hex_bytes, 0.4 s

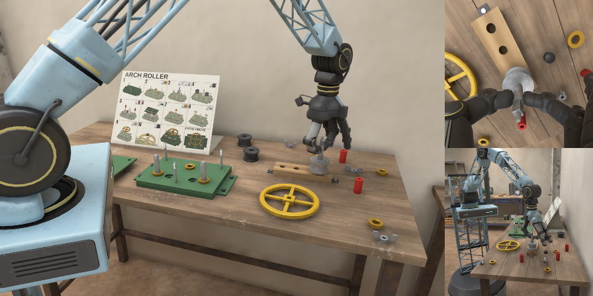R 296 411 908, 0 100 0, 76 0 65, 10, tips 0 -19 157, 30 106 171, 0 14 160, -30 102 173. Base. Camera 510, 0 40 92, 100 1 0

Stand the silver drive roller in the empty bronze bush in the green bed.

8D571F614800800800FFF8008008008007BE8248008008008007CA80F800800800
